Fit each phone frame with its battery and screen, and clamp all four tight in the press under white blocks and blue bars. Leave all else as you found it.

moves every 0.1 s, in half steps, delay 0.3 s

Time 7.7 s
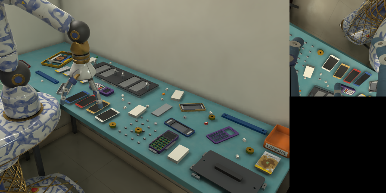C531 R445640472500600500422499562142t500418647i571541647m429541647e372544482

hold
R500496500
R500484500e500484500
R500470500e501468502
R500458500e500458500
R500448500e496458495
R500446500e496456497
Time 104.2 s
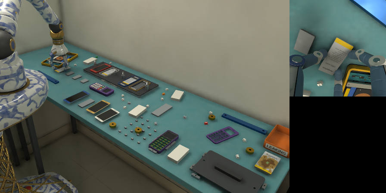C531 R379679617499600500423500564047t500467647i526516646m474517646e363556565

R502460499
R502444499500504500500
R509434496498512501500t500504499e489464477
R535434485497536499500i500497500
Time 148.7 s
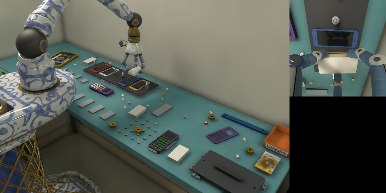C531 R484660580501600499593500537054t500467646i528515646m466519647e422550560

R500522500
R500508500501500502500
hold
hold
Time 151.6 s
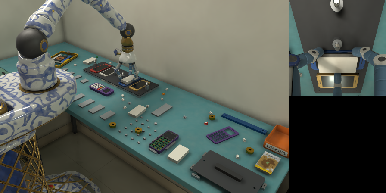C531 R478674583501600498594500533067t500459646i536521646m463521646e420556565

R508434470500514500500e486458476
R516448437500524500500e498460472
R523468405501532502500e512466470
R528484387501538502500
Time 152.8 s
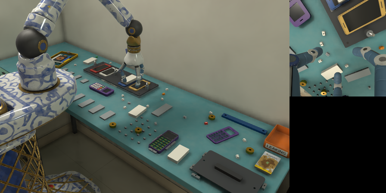C531 R488658540500600500598500482070t500457646i537521646m463522646e428541549

R518566422500534500500
R511568455500524500500
R504556480499516498500
R501530497
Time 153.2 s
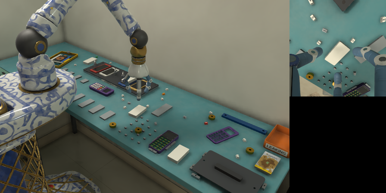C531 R494663517499600500590501455070t500457646i537522646m463522646e441545543

R498510501
R500500500500500500500
hold
hold
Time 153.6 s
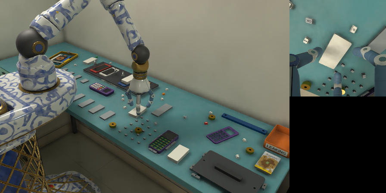C531 R495674511500600500583500444070t500457646i537522646m463522646e449552542

R498510501
R498518501
R500520500
R503516501
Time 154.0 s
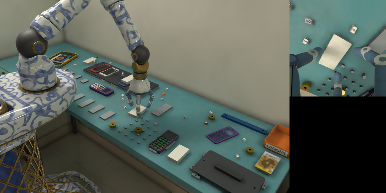C531 R495674511500600500583500444070t500457646i537522646m463522646e450553542

R501512502
R500508500
hold
hold
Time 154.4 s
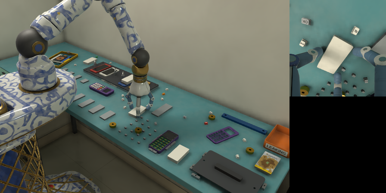C531 R495678511500600500583500444070t500457646i537522646m463522646e451555541

Rt500502500i498499500m502499500
Rt500504500i496497500m504498500
Rt500504500
Rt500504500i496498500m504498500
Rt500504500i496498500m504498500
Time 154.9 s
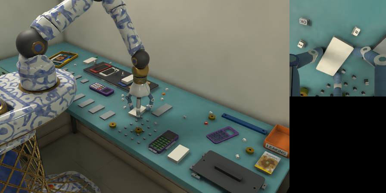C531 R495679511500600500583500444066t500459646i535521646m464521646e452555541

Rt500499500i496498500m504497500
Ri501500500
Rm504497500
Ri500499500m500499500
Rt500504499i494496499m503498499
Rt500508499i490494498m507496498
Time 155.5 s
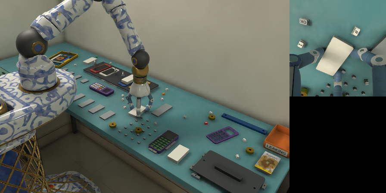C531 R495679511500600500583500444059t500460646i531519647m469518646e452555541

hold
Rt500508499m507495498
Ri496495499m504494499
hold
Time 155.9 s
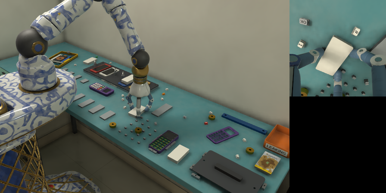C531 R495679511500600500583500444054t500461646i528517646m472517646e452555541

Ri497494499
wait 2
Rt500507499i498494499m502494499
Ri499495499m501494499
R500494500m500495499
R500486500t500507499i496497499m504497499
R500472500
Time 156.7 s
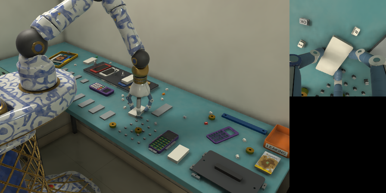C531 R495679511500600500583500444052t500461647i527516646m473516646e452555541

R499458503
R492436515t500506499m503496499e457464512
R485420529500502500500
R472428558
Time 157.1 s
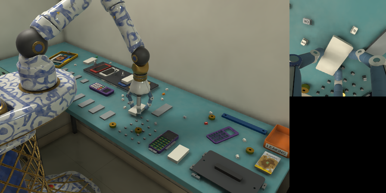C531 R496674511500600500583500444052t500461647i526517646m474517646e449552541

R462448578498502501500
R457472594498504501500
R454490598
R453498600501502502500e437502539
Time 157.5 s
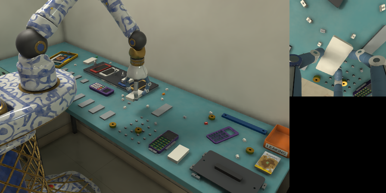C531 R491660520500600500582500443052t500461647i526517646m474517646e439544544

R453500600501502502500
R455500599501504502500
R455500599
R454500598502502499500
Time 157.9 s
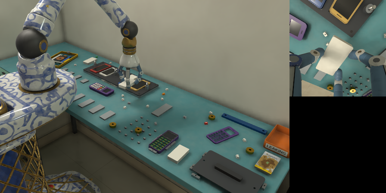C531 R480658543500600499581500441052t500461647i526517646m474517646e420542554

R452500599502502499500e441514526
R454498598500504500500
R455498599
R453500600501502502500
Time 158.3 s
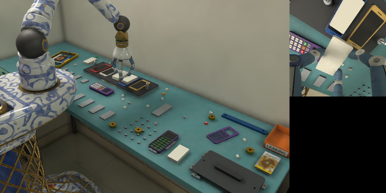C531 R471658562500600500580500440052t500461647i526517646m474517646e411543558

R453500600503502501500
R454504598503502501500
R455512595503502501500e467536525
R462532583500502500500
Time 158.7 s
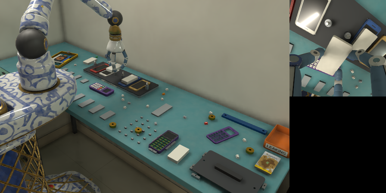C531 R461658583499600499578500438052t500461647i526517646m474517646e400548564

R470548563500502500500
R484550536
R496540511
R500522500
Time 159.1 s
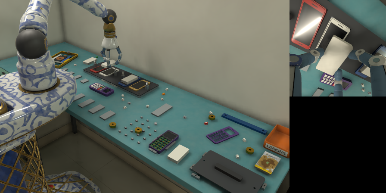C531 R452663602499600499578500437052t500461647i526517646m474517646e393556569

hold
hold
hold
R504506500503502501500
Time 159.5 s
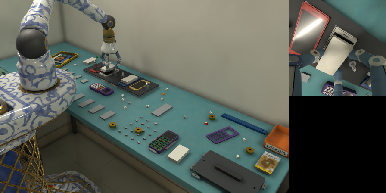C531 R451670605499600499577500437052t500461647i526517646m474517646e393561572

R506512499
R506512499503502501500
R502510499
R500508500
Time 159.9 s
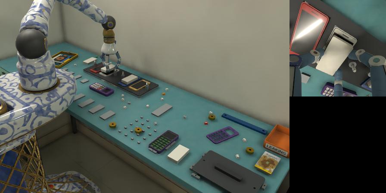C531 R452671605499600501577501436052t500461647i526517646m474517646e394562572

R500506500i498496499m503497499
hold
Rt500504499i498497499m502498499
Rt500501500i499499500m501499500
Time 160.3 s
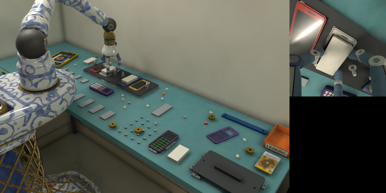C531 R452673605499600501576502435052t500461647i526517646m474517646e395563573

Rt500499500i500501500m499500500
Rt500499500i501501500m498500500
Rt500498500i502501500m498501500
Rt500498500i503501500m497501500
Rt500496500i506503500m494503500
R500500500t500498499i507503500m493503500
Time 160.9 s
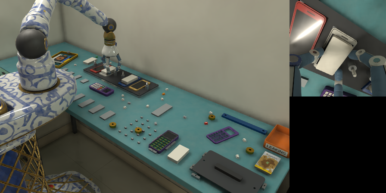C531 R452673605499600501576502435055t500459647i527518646m473518646e395563573

Rt500500499i506502500m494502500
Rt500502500
Rt500502500i502500500
hold
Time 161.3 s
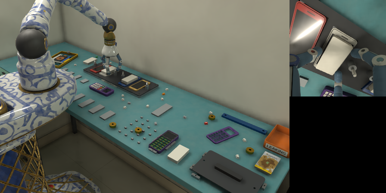C531 R452673605499600501576502435066t500456646i534521646m466521646e395563573

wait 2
R500480500t500499500i502500500m498501500
R498460501500498500500
R491442509500490500500
R480434523500478500500e475472485
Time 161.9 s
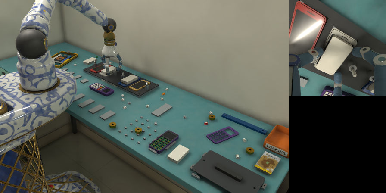C531 R452672605499600501576502435068t500458646i536521646m464521646e395562572

R457446549499462498500
R438466574499450498500
R426486587500446500500
R424496587500444500500
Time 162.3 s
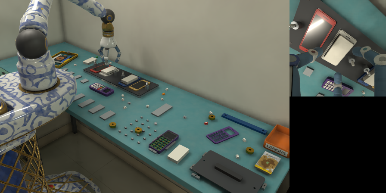C531 R449661608499600502583502445070t500457646i537521646m463522646e392557570

R424498587500444500500
R423500588500444500500e485540516
R425508589502444499500e490550520
R427520584502444499500e498556523
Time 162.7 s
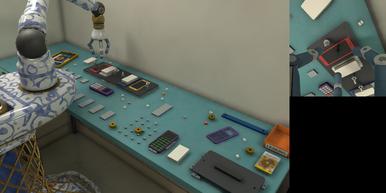C531 R433658626499600500598501482070t500457646i537521646m463522646e387559570

R438544574503446501500e508568525
R451568559503448501500
R471572536501462502500
R489558514503480501500
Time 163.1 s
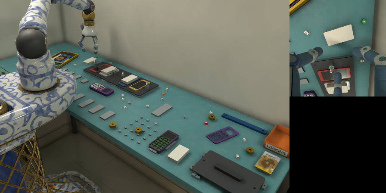C531 R416662646500600500596500528070t500457646i537521646m463522646e385573576

R499532503503492501500
hold
hold
hold
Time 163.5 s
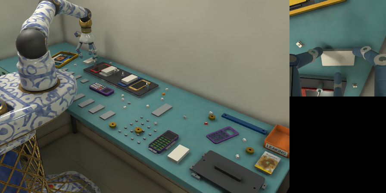C531 R412674651500600500589500546070t500457646i537521646m463522646e387583579

R502510499
R502518499
R500520500
R500516500
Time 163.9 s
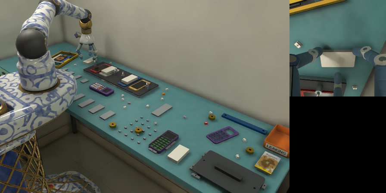C531 R412674651500600500589500546070t500457646i537521646m463522646e387583579

R500512500
R500508500
R500504500
hold
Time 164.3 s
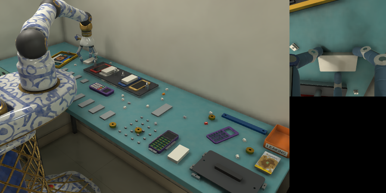C531 R412678651500600500589500546070t500457646i537521646m463522646e388586579

Rt500503500i498499500m502499500
Rt500505500i496498500m504497500
Rt500505500i496498500
Rt500505500i496498500m504497500
Rt500505500i496498500m504498500
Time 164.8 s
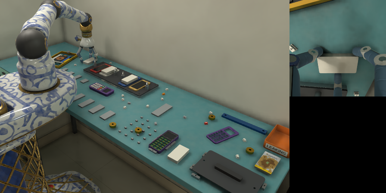C531 R412679651500600500589500546068t500459646i536521646m464521646e388586579

Rt500499500i496498500m499500500
Rt500499500i496498500m499500500
Ri495498500
Ri495498500
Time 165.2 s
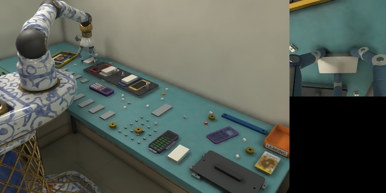C531 R412679651500600500589500546059t500464647i532518647m466520647e388586579

Rt500502500i498500500m502499500
Rt500505499i495498498m507497499
Rt500507498i492496497m510495498
hold
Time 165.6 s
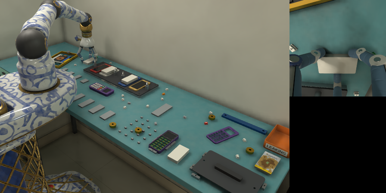C531 R412679651500600500589500546058t500462647i529516647m464520647e388586579

hold
Ri495499498m508496498
R500498500t500502500i495500499
R500492500
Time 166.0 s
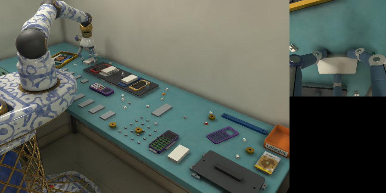C531 R412679651500600500589500546053t500467646i527514646m466519647e388586579

R500484500m507496499
R502472499i496500499
R503456496
R512432483499504498500i496501499
R525416464499506498500
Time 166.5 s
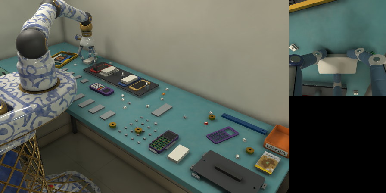C531 R412678651499600500589500546053t500466646i527514645m466519647e388585579

R539428439498508501500
R554452419498508501500e491420471
R565478409498510501500i496499499m507497498e496434473
R564500407497510499500
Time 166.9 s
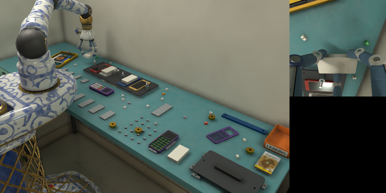C531 R414665648500600501590499544053t500467646i527514645m465519647e386574576

R559528414497508499500
R547548431497508499500
R529550459
R512542483i496500500
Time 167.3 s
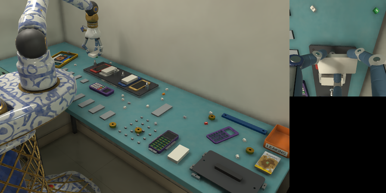C531 R429660627500600500593500537053t500467646i528514645m466519646e387558570

R501524497500500500500
Ri495500499m506496499
hold
hold
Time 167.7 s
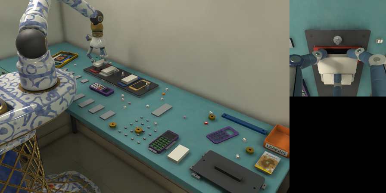C531 R433670620500600499594500534053t500467646i528514646m466519646e389560571

R498506501
R499512503499502498500
R501514502i497500499
R500512500
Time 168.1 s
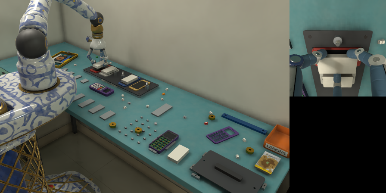C531 R434670620500600500594500534053t500467646i527514646m465519647e389560571

R500508500
R500506500502500499500
hold
Rt500501500m505498499
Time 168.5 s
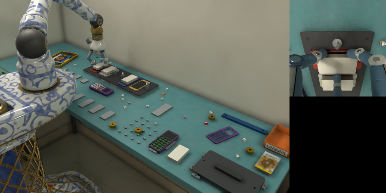C531 R434673620500600499594500533053t500467646i527514646m465519647e389562572

Ri499500500m502499500
Rt500499500i501500500m499500500
Ri501501500m499501500
Rt500498500i502501500m498501500
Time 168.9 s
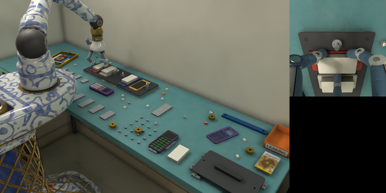C531 R434674620501600500594499533054t500466646i527514646m465519647e389562572

Rt500497500i502502500m498501500
Rt500494500i505504500m497502500
Ri506505501m498502500
Rm500501500
